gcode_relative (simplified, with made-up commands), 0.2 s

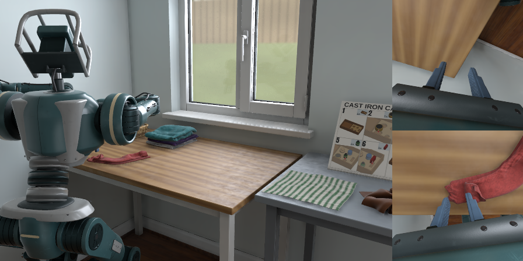R 390 79 815, 0 -2 -100, -19 -98 2, 33. L 431 254 885, 8 26 -96, -96 27 -1, 47. Base. Camera -1077 -688 1291, 95 18 -24, 18 -98 -1

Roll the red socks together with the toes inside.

T1 G91 G1 X1.4 Y3.1 Z-8.9 A0.8 B-0.1 C0.0 S30.1
